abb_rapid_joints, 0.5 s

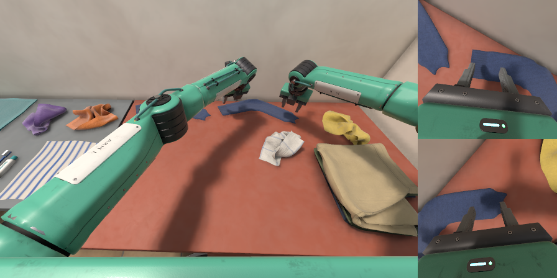R joints 92 43 -102 75 -108 73 -107, 765 -383 886, 30 -22 -93, -59 -81 0, 53. L joints 83 -18 -82 25 56 -75 63, 818 -106 890, 42 12 -90, 29 -96 0, 53. Torso joints 581. Base. Head 0 48. Camera 135 -3 1370, 66 0 -75, 0 -100 0
T_ROB_R: MoveAbsJ [91.8,42.9,-102.0,74.9,-107.5,72.6,-107.1], vmax, fine, tool0;
T_ROB_R: g_MoveTo 53.5;
T_ROB_L: MoveAbsJ [83.0,-18.0,-82.4,25.1,55.6,-75.1,63.0], vmax, fine, tool0;
T_ROB_L: g_MoveTo 53.2;
Set_torso [581.2];
Set_base [0.0,0.0,0.0];
Set_head [-0.1,48.1];

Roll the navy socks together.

T_ROB_R: MoveAbsJ [91.2,42.6,-102.0,74.6,-107.8,72.1,-106.8], vmax, fine, tool0;
T_ROB_L: MoveAbsJ [82.4,-18.4,-82.4,23.9,55.3,-74.3,62.6], vmax, fine, tool0;
Set_base [0.0,0.1,0.0];
Set_head [-0.2,48.1];
